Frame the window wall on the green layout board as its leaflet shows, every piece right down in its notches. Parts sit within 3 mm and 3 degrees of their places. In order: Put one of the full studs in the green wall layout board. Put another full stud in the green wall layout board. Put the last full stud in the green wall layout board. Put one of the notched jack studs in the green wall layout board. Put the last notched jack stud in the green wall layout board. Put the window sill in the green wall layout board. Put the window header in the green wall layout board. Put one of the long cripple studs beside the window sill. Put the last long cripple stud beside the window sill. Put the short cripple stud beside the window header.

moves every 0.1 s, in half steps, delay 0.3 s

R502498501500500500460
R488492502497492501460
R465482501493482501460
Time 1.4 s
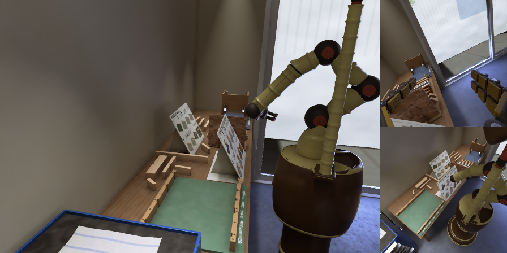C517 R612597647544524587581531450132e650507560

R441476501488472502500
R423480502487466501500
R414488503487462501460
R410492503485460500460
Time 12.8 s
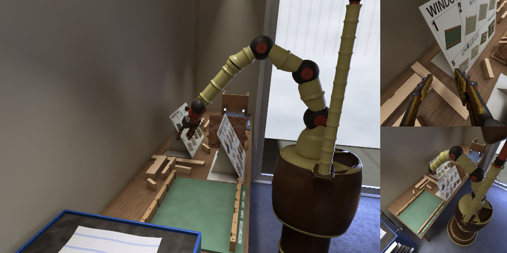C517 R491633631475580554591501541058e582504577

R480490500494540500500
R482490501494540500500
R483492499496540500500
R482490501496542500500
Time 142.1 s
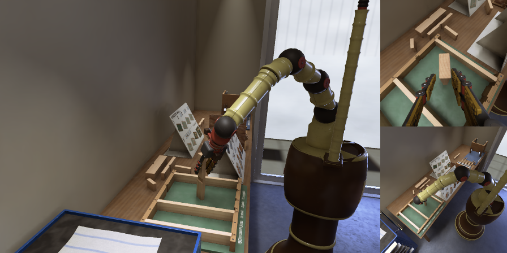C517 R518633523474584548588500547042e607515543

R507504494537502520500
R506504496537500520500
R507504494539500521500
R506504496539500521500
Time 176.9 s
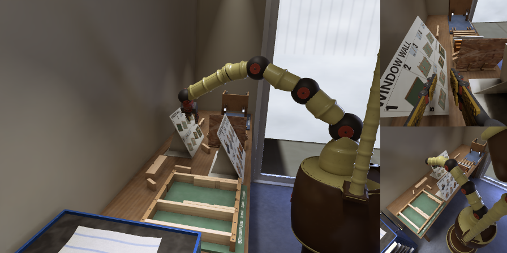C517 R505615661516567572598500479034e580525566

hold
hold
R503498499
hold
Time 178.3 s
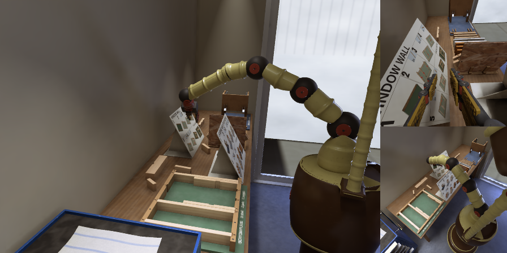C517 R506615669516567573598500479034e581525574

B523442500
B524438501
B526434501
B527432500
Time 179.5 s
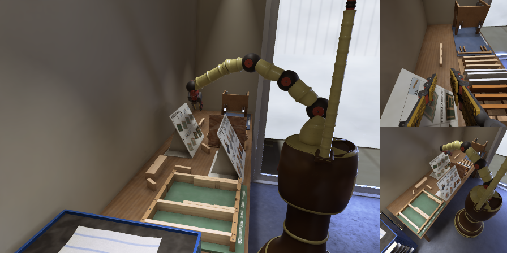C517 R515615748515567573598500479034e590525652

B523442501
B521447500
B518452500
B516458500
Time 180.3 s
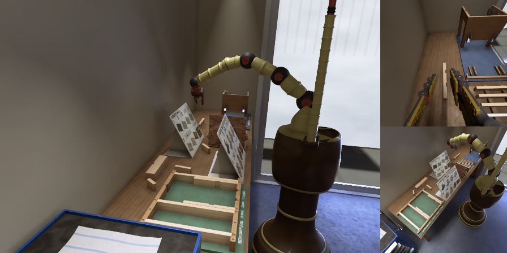C517 R520616798515567573598500479034e596525702

hold
hold
hold
hold
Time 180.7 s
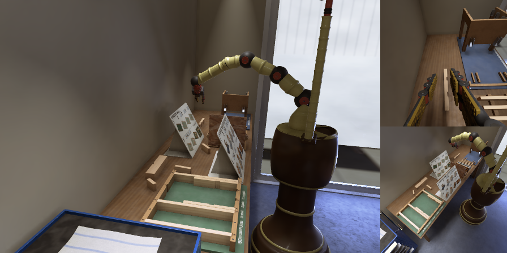C517 R521615807515567573598500479034e597525712

hold
hold
hold
hold
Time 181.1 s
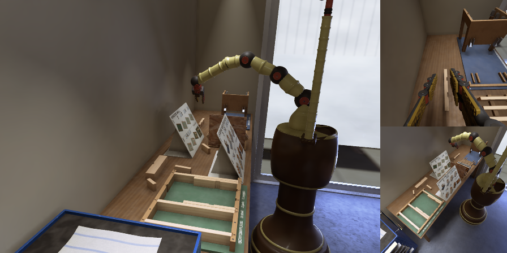C517 R521615807515567573598500479034e597525712

R506522507
R507548514
R510574517
R508578516
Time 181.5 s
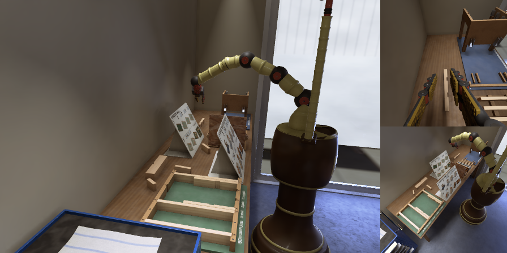C517 R521615807515567573598500479034e597525712

R509578510
R507570505
R504552500
R503536499
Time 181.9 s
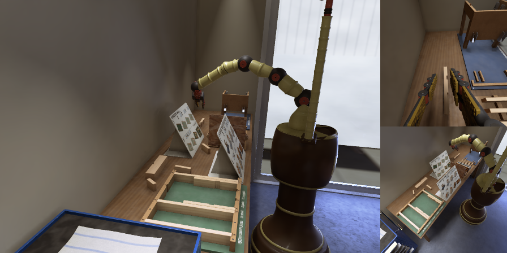C517 R522628810516567573598500479034e594532716

R501514498
R503504499
hold
hold
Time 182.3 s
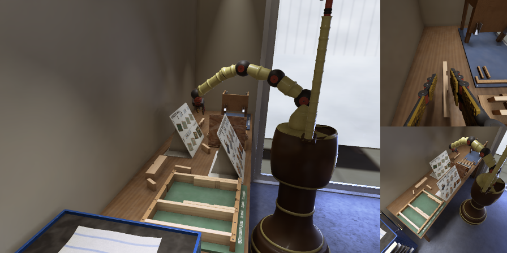C517 R523641811516567573598500479034e592540717

hold
hold
R503496499
hold
R503494499
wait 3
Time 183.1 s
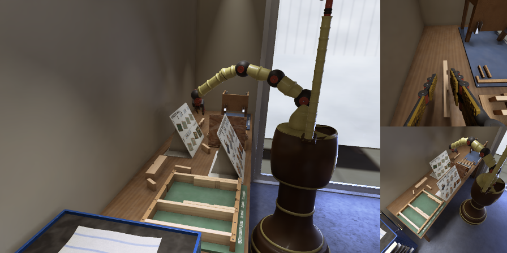C517 R523641811516567573598500479034e592540718

R510520508500502500500
R515546517
R516566518499502502500
R509562515499502502500
R508556506
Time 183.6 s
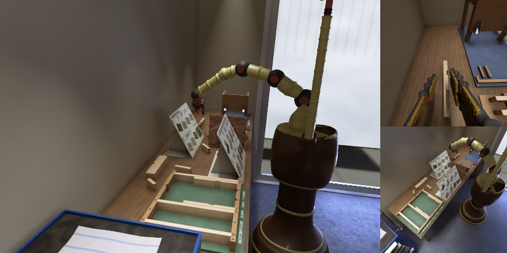C517 R523642812516567573598500479034e592540718

R506552500
R503544499
R503540499
R503530499
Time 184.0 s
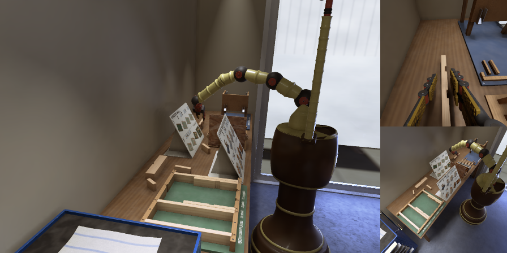C517 R525656815517567572597500477034e590550721

R503520497
hold
R503500499
hold
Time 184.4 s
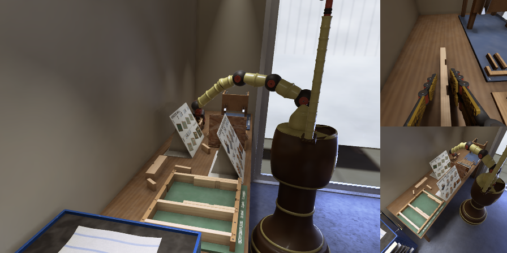C517 R525664815517567572597500477034e589557722

R503496499500500500474
R503496499
hold
hold
hold
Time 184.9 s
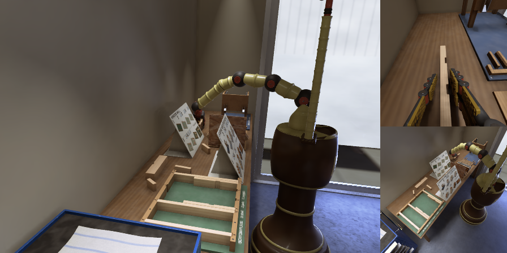C517 R525666815517567572597500477034e588558722

hold
hold
hold
hold
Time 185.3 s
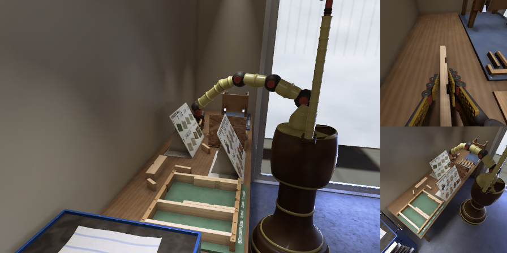C517 R525666815517567572597500477020e588558722

hold
hold
hold
R503472499
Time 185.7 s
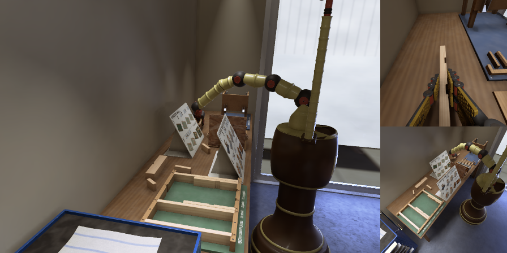C517 R525666815517567572597500477018e588558722

R503446499
R503418499
R508408497
R516398492
R526396485
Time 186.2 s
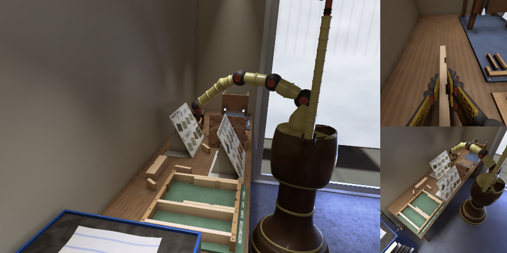C517 R525661815516567572597500478018e589554722

R541398476
R553402468498500499500
R564410462
R571420456
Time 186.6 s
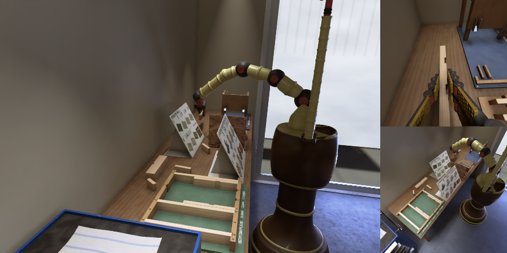C517 R528640813516567572598501478018e596533718

R576428454498502499500
R577432452
R577432450498500499500
R579436446
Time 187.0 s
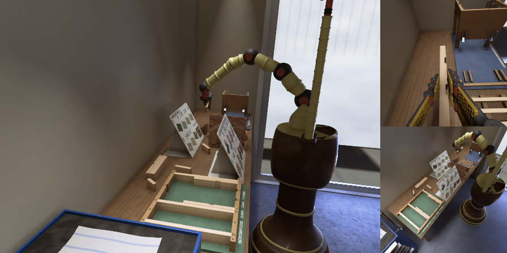C517 R539625806515568572598501479018e604517713

R581438445
R580442443
R579444440496502498500
R578446437
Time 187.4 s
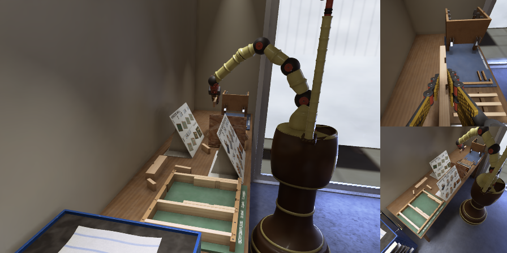C517 R555612796514568572598501480018e618500705

R578446437
R575446434499500497500
R571446428
R568448425
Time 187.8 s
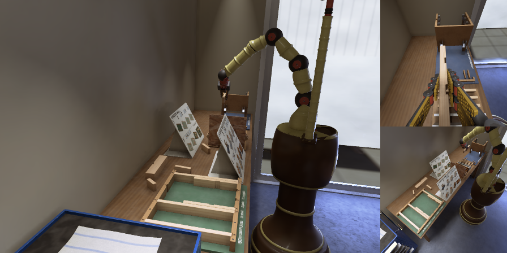C517 R573599783514569571598501480018e637485692

R562450420
R553452416
R539460412
R524474417500500500500
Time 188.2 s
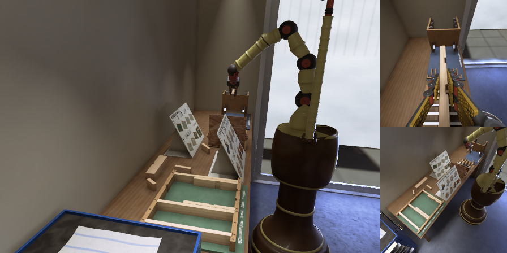C517 R585590770514569571598500480018e649478683

R511496437
R505512463
R502514486
hold
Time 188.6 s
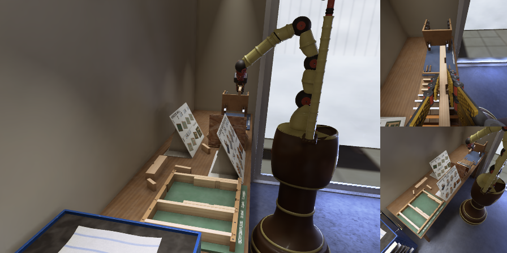C517 R594583753514569572598501480018e663473674

hold
hold
hold
hold
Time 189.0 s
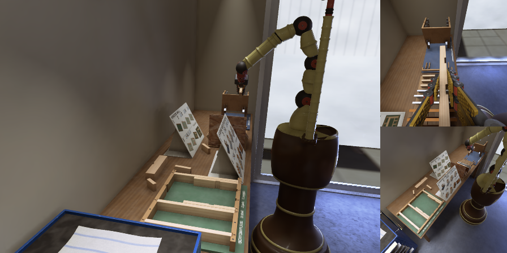C517 R594585748514569571598500480018e663473673

hold
B499503500
B499507500
B498511500
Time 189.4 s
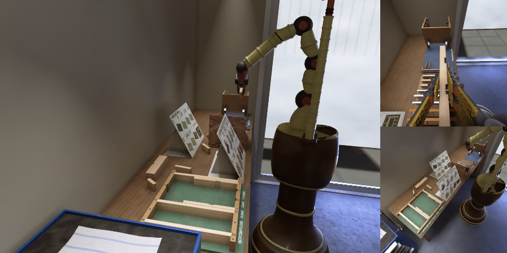C517 R594585748514569571598500480018e663473673

B497514500
B496517500
B496521500
B495525500
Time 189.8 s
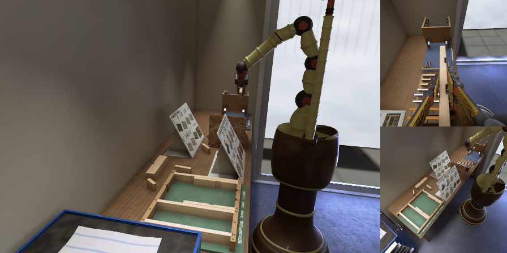C517 R593585746514569571598500480018e663473670

B494528500
B493531500
B493535500
B492538500
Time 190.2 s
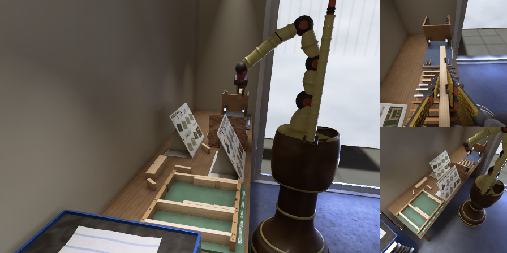C517 R591585737514569571598500480018e659473660

B491541500
B491544500
B490547500
B490549500
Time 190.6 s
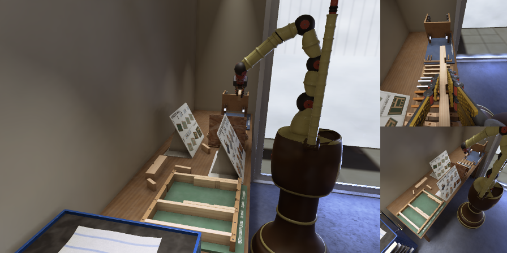C517 R587585724514569571598500480018e657473649

B489551500
B489553500
B488556500
B488558500
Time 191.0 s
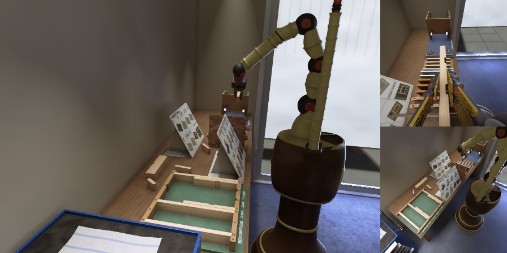C517 R582585706514569571598500480018e651473631

B488559500
B487560501
B487562501
B487563500
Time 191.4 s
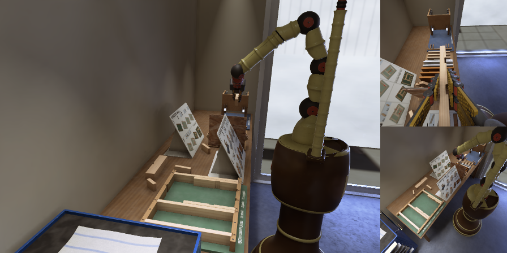C517 R576585684514569571598500480018e645473609

B487564500
B486565500
B486565500
B486565500
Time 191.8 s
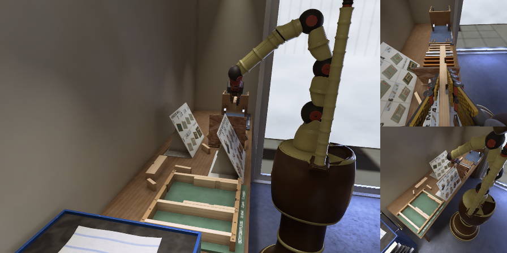C517 R569585659514569571598500480018e638473584

B486565500
B486565500
B487565500
B487564500
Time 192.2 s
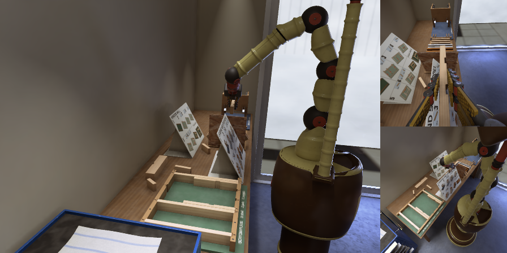C517 R561585630514569571598500480018e629473552

B487564500
B487563500
B487561500
B487559500
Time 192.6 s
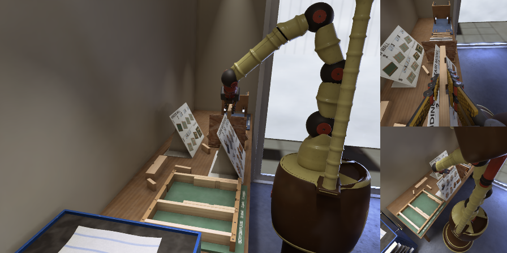C517 R554585607514569571598500480018e624473532

B488558500
B488556500
B489554500
B489552500
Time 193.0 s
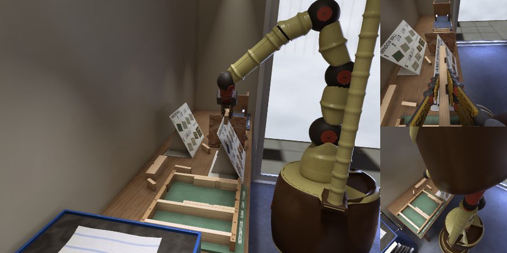C517 R547585580514569571598500480018e615473502

B490550501
B490547501
B490544500
B491542500
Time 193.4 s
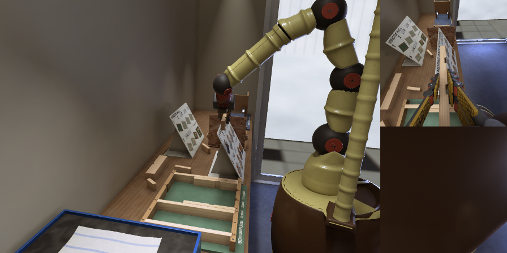C517 R541585561514569571598500480018e611473486

B492539500
B493536500
B493532500
B494529500
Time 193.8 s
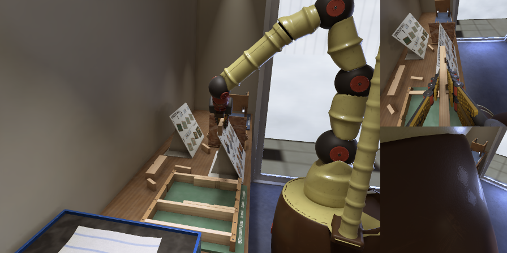C517 R537585543514569571598500481018e606473468

B495526500
B495523500
B496519500
B497515500
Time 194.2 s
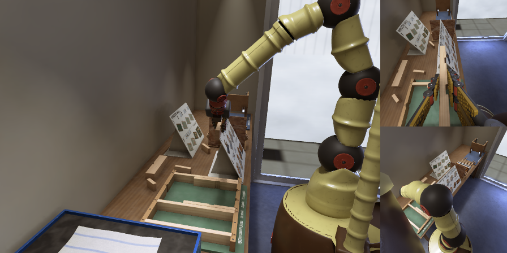C517 R533585530514569571598500481018e602473455

B498511500
B498508500
hold
hold
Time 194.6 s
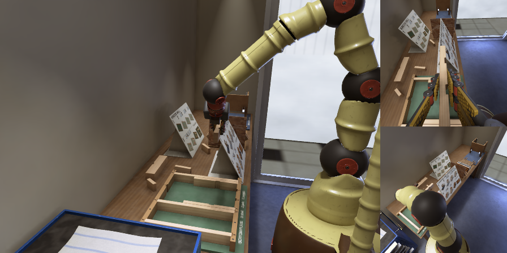C517 R530585521514569571598500481018e600473446

hold
hold
hold
R503502499
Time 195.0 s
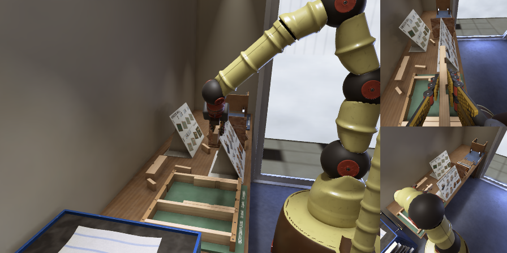C517 R530585520514569571598500481018e599473445

R503526499
R503556497
R503582497
R503594497
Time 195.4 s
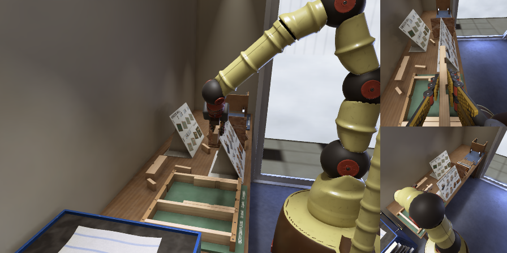C517 R530585520514569571598500481018e599473445

R503598497
R503598497
R503598497
R503598497
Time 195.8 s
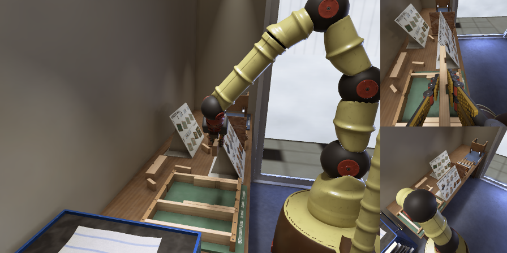C517 R530600519515568571598500480018e589477448

R503598497
R503598497
R503592499
R503584499497498501500
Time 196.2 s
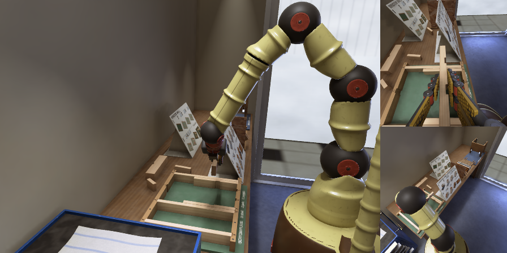C517 R530621519515568572598500480018e574486452

R502562501
R504542502
R504518502499500502500
R504504500
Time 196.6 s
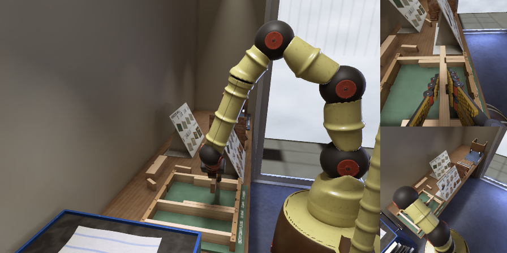C517 R530640518515568572598499480018e561497457

hold
hold
hold
R501500503
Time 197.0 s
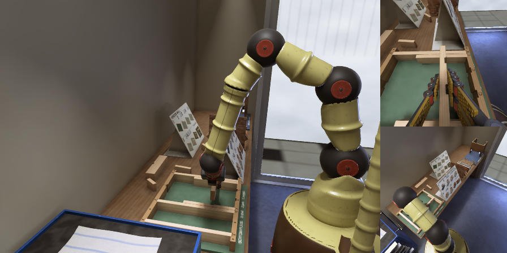C517 R530646519514569571598500481018e557501458

R500504504499502502500
R500506504
R500508504501504503500
R501508503
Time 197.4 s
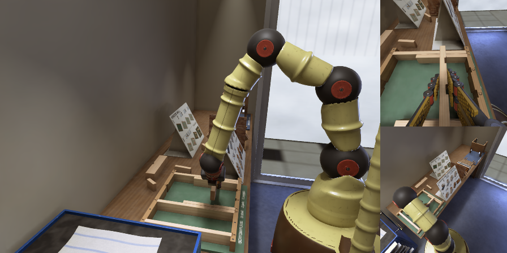C517 R530647519514569571598500480018e557502459

R502510501
R502508501
R502508501497498501500
R504506502497500501500
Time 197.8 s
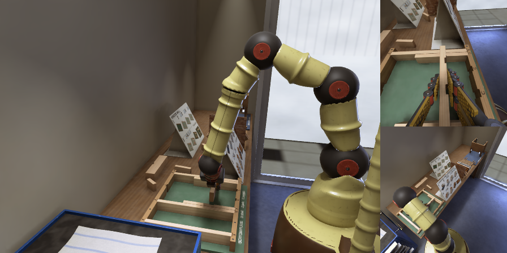C517 R530649519515569571598501478018e555503459

R506504500497504501500
R509504499
R504502506497504501500
R501500509
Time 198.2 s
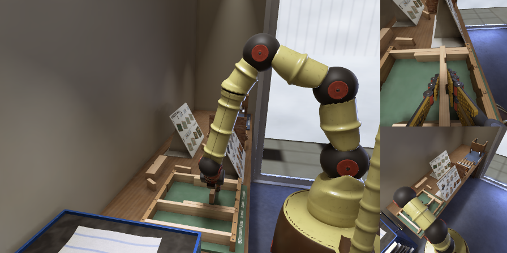C517 R530651519515569570598501478018e555504460

R499498508
R500500504503500499500
R504502502505498498500
R509502499505496498500
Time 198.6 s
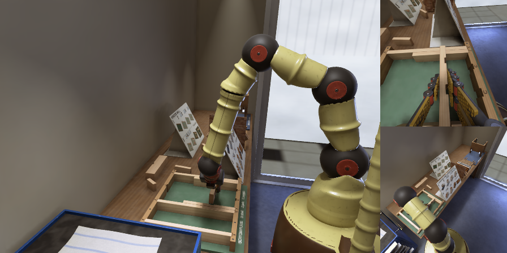C517 R530652520516571569597501476018e554505461

R512502498504494500500
R510502498
R503504499503500499500
R499506502503502497500
